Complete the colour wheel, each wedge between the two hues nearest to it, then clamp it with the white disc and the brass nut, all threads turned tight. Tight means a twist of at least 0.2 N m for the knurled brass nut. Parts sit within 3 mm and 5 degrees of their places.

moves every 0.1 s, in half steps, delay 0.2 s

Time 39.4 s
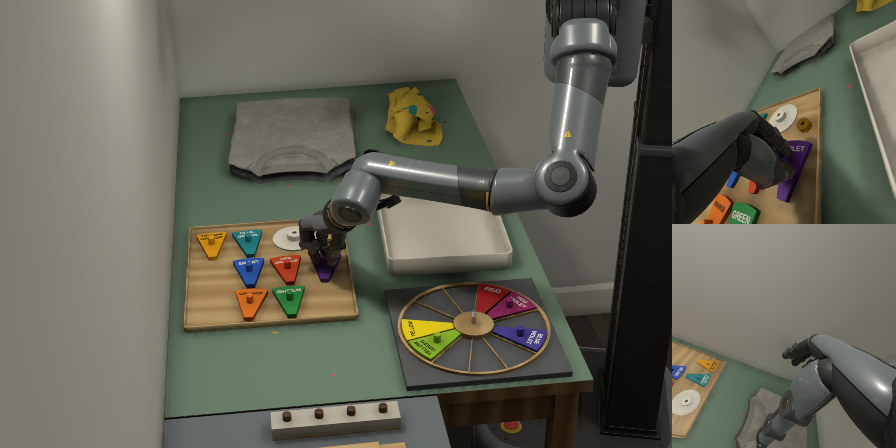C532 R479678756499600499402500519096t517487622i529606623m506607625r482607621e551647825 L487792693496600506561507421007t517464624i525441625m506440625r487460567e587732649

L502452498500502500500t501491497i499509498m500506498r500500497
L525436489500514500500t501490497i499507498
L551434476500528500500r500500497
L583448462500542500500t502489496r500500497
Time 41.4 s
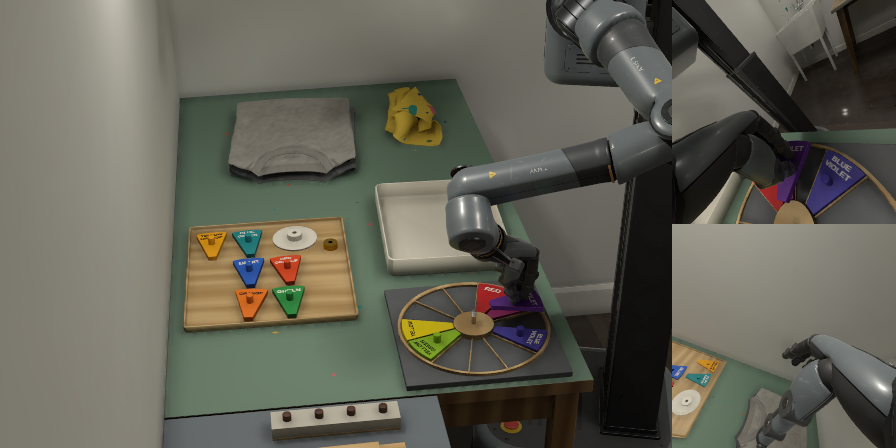C532 R479678756499600499402500519096t517487622i529606623m506607625r482607621e551647825 L569781643505600506430507429003t517462623i524444624m506442624r487458557e626700633

L500508502t501490497i500505499m500504499r500499499
hold
hold
L500504498496508502500m500505498
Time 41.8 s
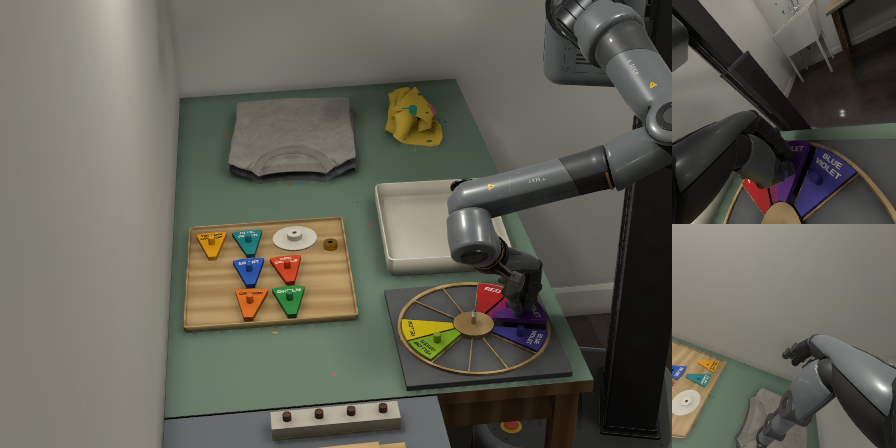C532 R479678756499600499402500519096t517487622i529606623m506607625r482607621e551647825 L571787642506600505428508431003t517462623i524444625m506442624r486457556e625701633

L500510498494512501500
L500512500496510500500
L500512500498504500500
L502512500
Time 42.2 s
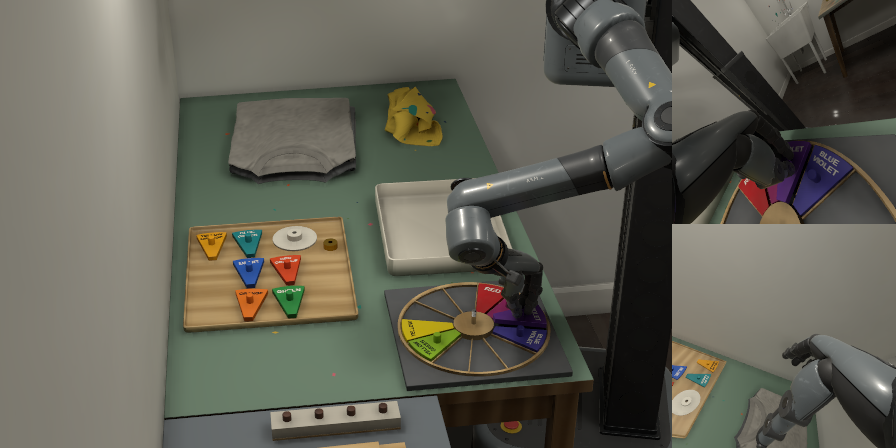C532 R479678756499600499402500519096t517487622i529606623m506607625r482607621e551647825 L571788641505600502425505434003t517462623i524444625m506442624r486457556e625701632

L502512500
hold
L500502500
hold
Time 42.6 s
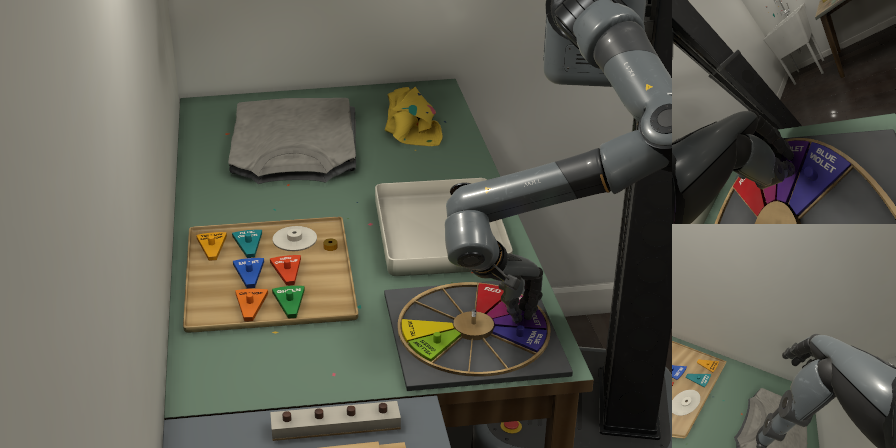C532 R479678756499600499402500519096t517487622i529606623m506607625r482607621e551647825 L571791641505600502424505435003t517462623i524444625m506442624r486457556e624702632

hold
Lt501495499i500503499m500502499
Lt500499500i500501500m500501500
Lt500501500i500499500m500499500
L500500500t500501500i500498500m500498500
Lt500502500i500497500m500497500
Lt500503500i500497500m500497500
Lt500506500i501493500m500494500r500501504
Lt500507500i500495500m500497500r500503506
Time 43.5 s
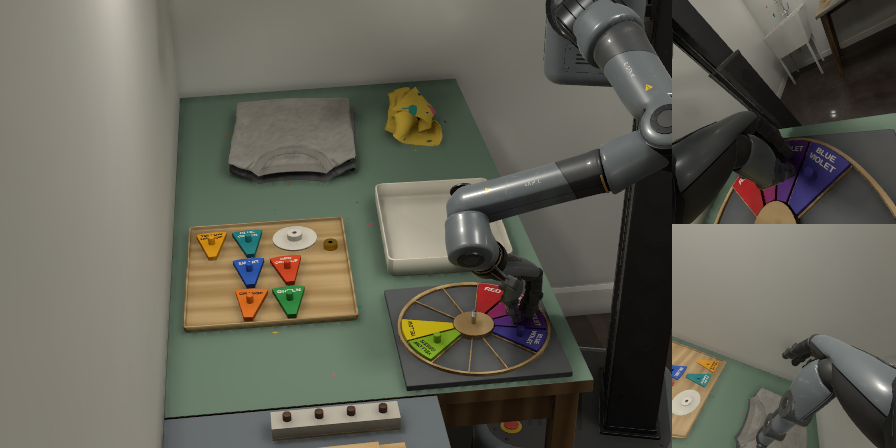C532 R479678756499600499402500519096t517487622i529606623m506607625r482607621e551647825 L571791641505600502424505435008t517465624i525441625m506439625r486457556e624702633

Lt500506500m500499500r500503507
Lt500502500r500501506
L500486500t500503500i500497500m500497500r500500504
L498462500m500497500r500500503
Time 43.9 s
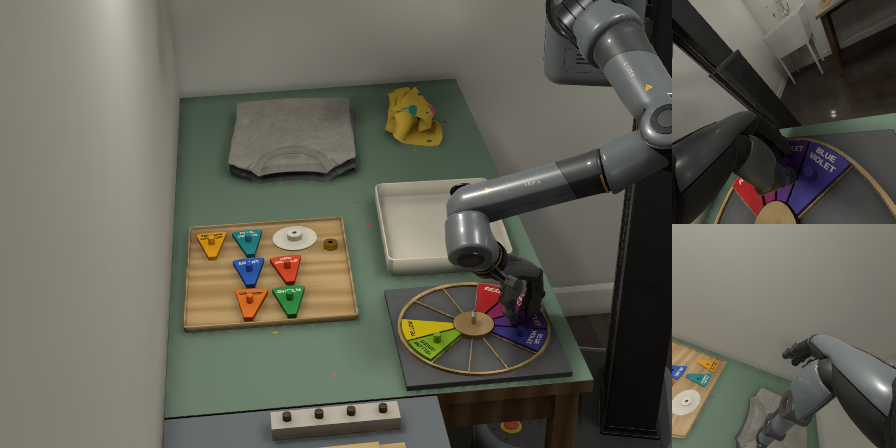C532 R479678756499600499402500519096t517487622i529606623m506607625r482607621e551647825 L571791641505600501424505435019t516471624i525436625m506435625r487460562e624702633

L479446508500492500500r500500502e503480494
L449442518502478500500e483492492
L416448526502468500500
L390462531502460500500
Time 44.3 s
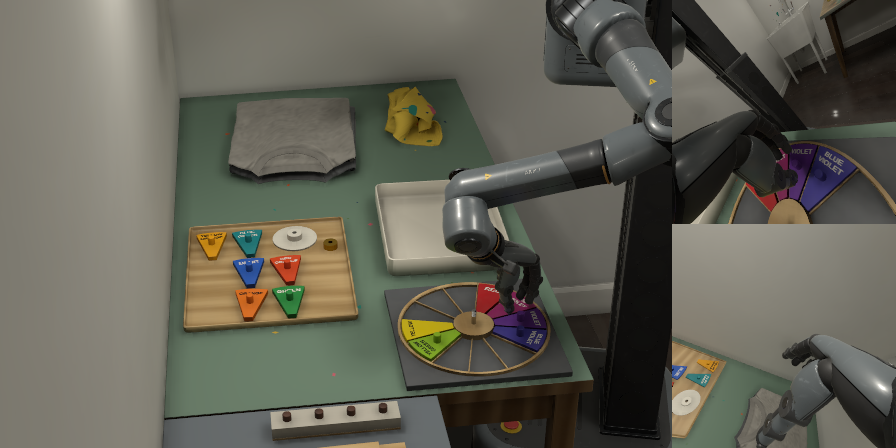C532 R479678756499600499402500519096t517487622i529606623m506607625r482607621e551647825 L568782642505600502427505432025t516474624i525433625m506433625r487460566e625700632

L375478533502456500500
L371488533502456500500
L371494531502456502500
L369498531502458502500
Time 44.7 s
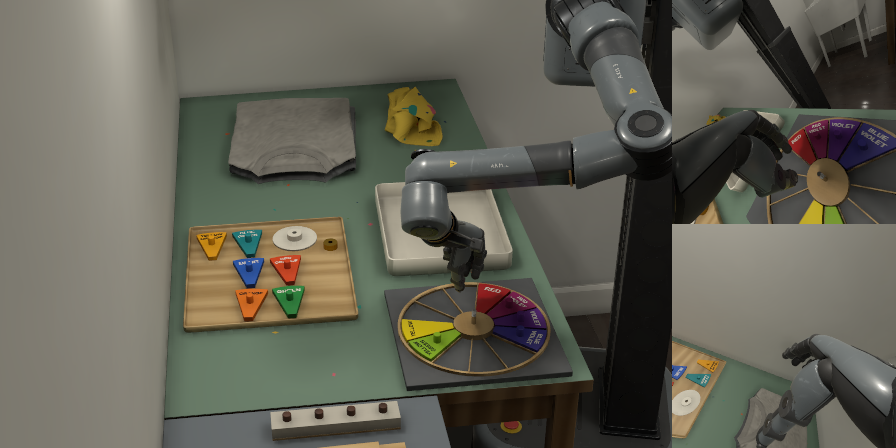C532 R479678756499600499402500519096t517487622i529606623m506607625r482607621e551648825 L548775648504600504447506416025t516474624i525433625m506433625r487460567e613704631

L371502531502460502500
L369502531502460502500
L367504531500460502500
L367508531500462502500
